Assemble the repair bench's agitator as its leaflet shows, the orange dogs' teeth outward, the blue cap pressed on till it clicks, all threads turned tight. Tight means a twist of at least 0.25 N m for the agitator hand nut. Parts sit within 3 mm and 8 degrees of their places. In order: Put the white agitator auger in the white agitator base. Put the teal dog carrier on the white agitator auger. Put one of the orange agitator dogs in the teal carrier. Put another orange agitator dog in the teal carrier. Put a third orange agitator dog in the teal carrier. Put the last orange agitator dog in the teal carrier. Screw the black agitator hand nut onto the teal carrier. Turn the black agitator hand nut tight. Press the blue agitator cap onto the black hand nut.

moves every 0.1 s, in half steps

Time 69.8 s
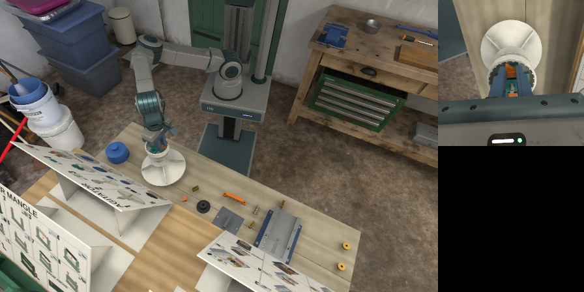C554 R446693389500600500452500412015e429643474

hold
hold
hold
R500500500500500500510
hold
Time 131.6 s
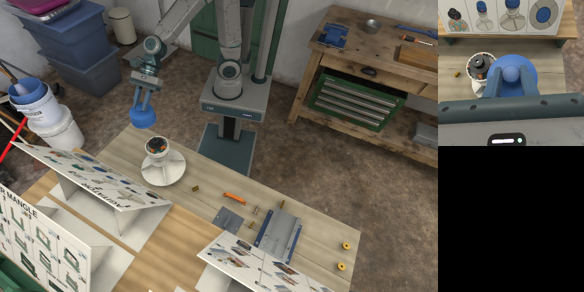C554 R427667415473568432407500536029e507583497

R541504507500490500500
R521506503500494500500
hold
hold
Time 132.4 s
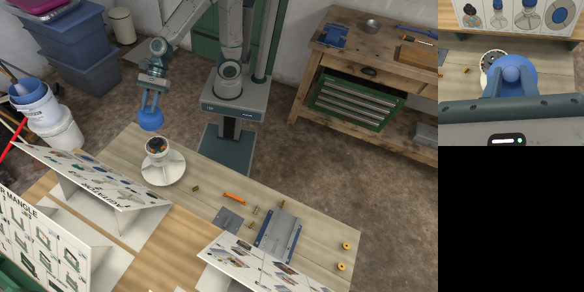C554 R435668410477568431405500532029e509583497

R522500425499500498500
R522500425
R520504430
R513518454500500500500
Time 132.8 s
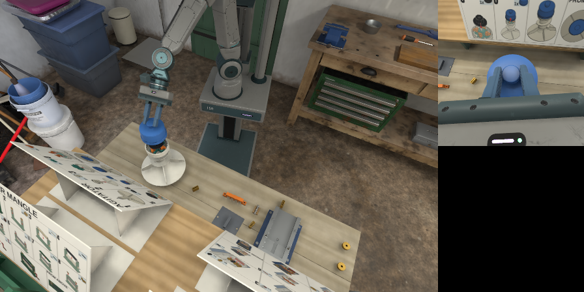C554 R439669394477568431405500532029e500584494

R506534480
R502538495
R500534500
R501520502e476506505
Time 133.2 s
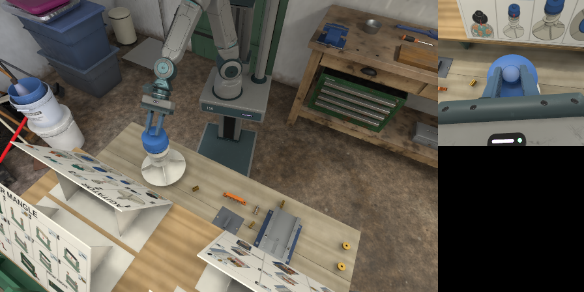C554 R440676391477568431405500532029e493585492

hold
R499500503
hold
hold
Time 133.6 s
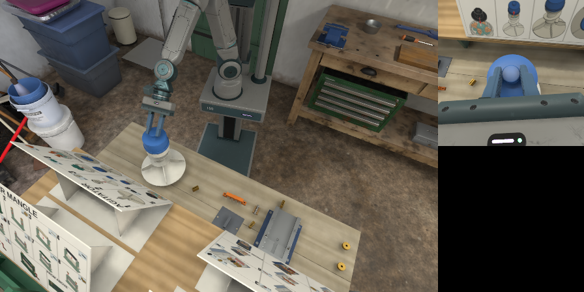C554 R440677391477568431405500532029e492586493

R499500498
R499502498
R500506500
R500510500
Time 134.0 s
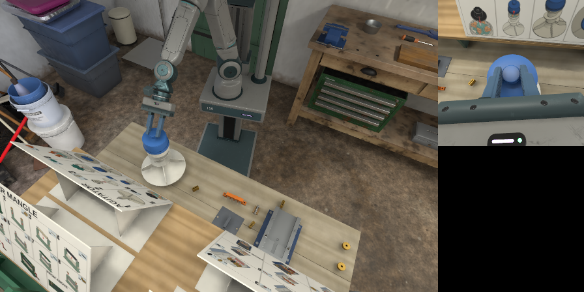C554 R440678391477568431405500532029e491586493

R500510500
R498510501
R501510502
R500510500
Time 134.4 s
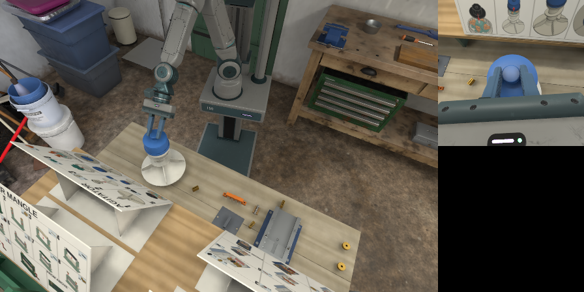C554 R440680391477568431405500532029e487587494

hold
R500500500
hold
hold
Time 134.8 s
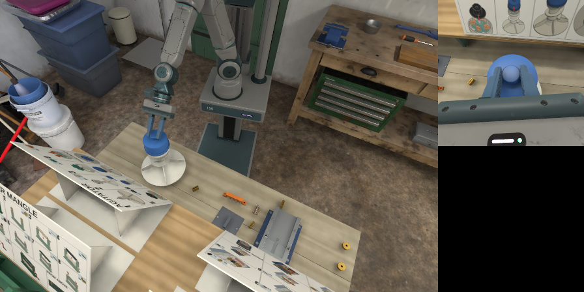C554 R440680391477568431405500532029e487587494

hold
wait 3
R500502500
R500506500
R498510501
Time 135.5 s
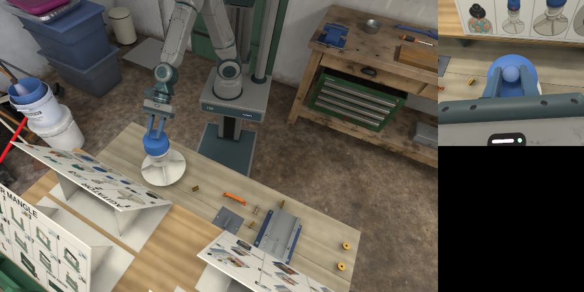C554 R440680391477568430405500532029e486587494

R500512500
R500516500
R500520500
hold
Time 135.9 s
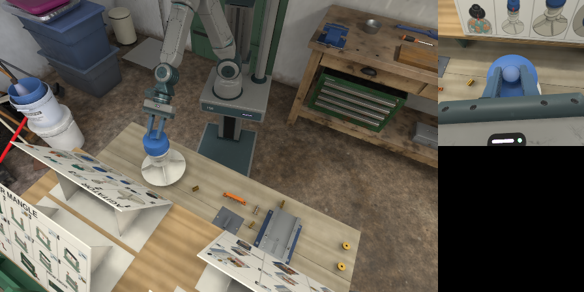C554 R440680391476567430405500532029e481588497

R500518500
hold
hold
R500514500
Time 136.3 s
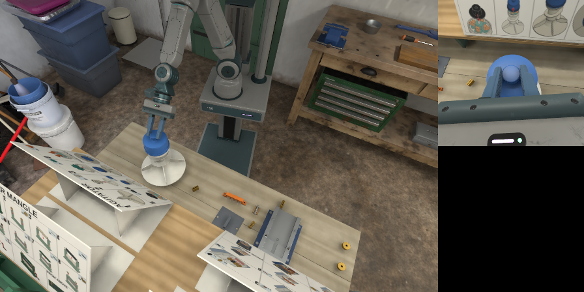C554 R440680391476567430405500532029e481589497

R500510500
R500504500
R500500500
R502498499
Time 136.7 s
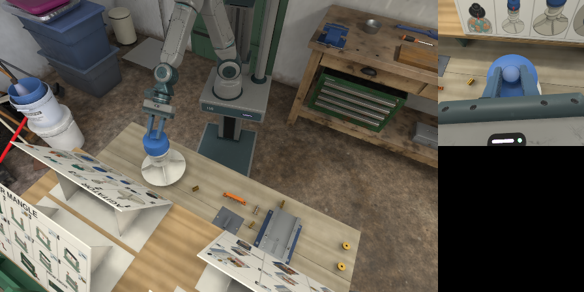C554 R440681391477568431405500532029e486587494

hold
R500498500
hold
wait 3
R500496500
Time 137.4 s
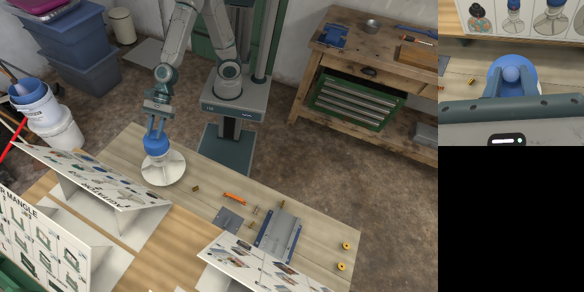C554 R440680391477568431405500532029e486587494

hold
R500496500
hold
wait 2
R500500500
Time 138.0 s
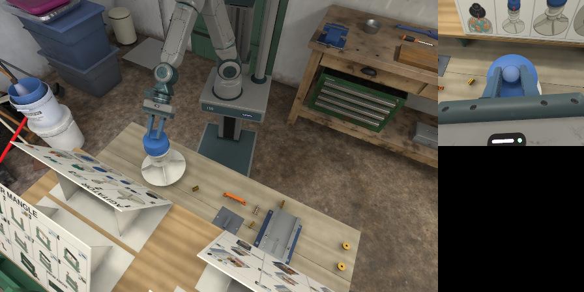C554 R440680391477569431405500532029e487587493

R500502500500500500531
hold
hold
hold
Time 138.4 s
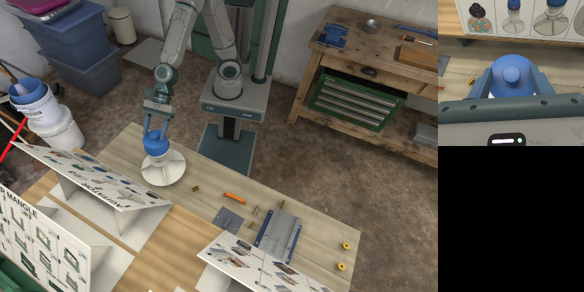C554 R440680391477569431405500532060e487587494

hold
R500498500
R501492502
R503476512
R506456522
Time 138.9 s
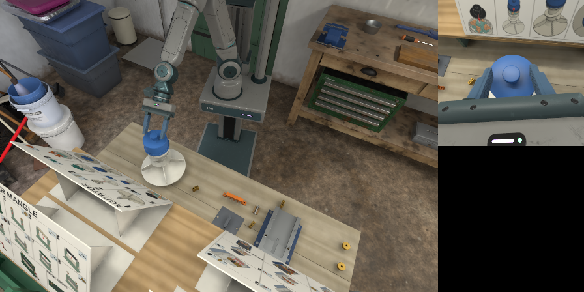C554 R440678392477569431405500532060e491586493

R511442528503500501500
R511434528506500499500
R509432529507500497500
R508434530509500496500
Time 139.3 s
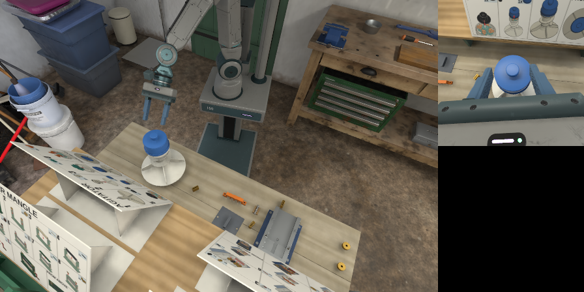C554 R443664398478571433405500532060e509583496

R507444523508500498500
R505460515506500499500
R502480508
hold
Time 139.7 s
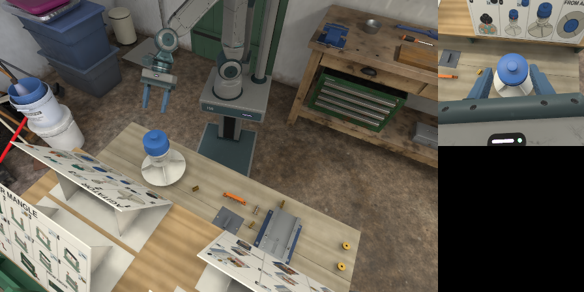C554 R444655402478574436405500532060e517583497

R500500500
hold
hold
hold
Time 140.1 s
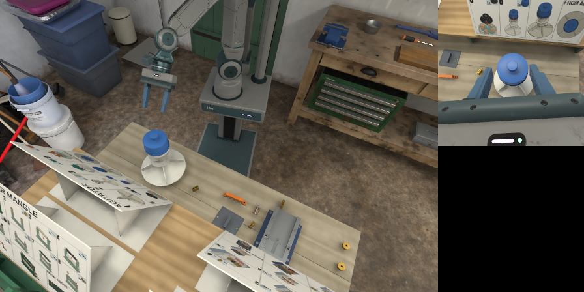C554 R444655402478574436405500532060e517583497

hold
hold
hold
hold
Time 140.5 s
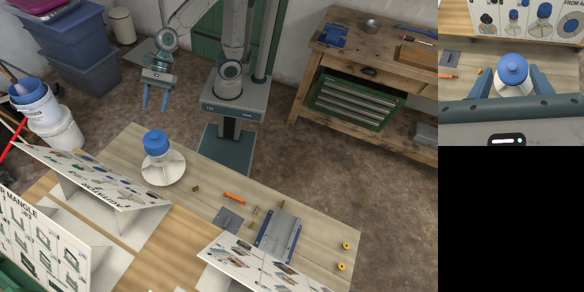C554 R444655402478574436405500532060e517583497

hold
